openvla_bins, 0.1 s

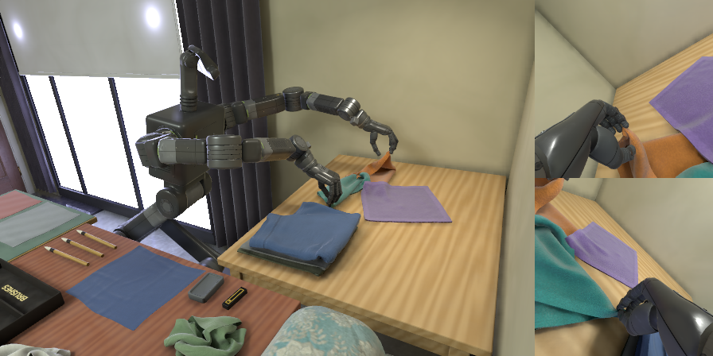R 219 73 1277, 15 92 37, 93 -1 -36, 0, tips 16 47 121, 21 58 127, 3 54 125, -13 49 122, -28 50 109. L 466 -105 1456, 27 90 34, -93 17 31, 31, tips 15 -23 125, 21 -70 125, 4 -70 125, -12 -71 121, -28 -73 109. Base. Camera 1413, -7 -92 -40

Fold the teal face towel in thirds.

130 126 131 128 128 128 0 128 128 128 128 128 128 128 128 128 128 128 128 128 128 128 128 128 128 128 128 128 85 128 128 128 128 128 128 128 128 128 128 128 128 128 128 128 127 125 127
